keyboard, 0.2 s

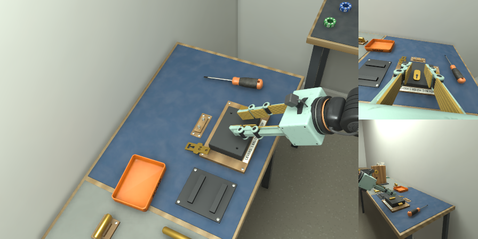R 66 891 596, -72 58 38, 47 0 89, 46. Camera 990, -11 82 57, 99 13 0

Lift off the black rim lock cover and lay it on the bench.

> a2 f10
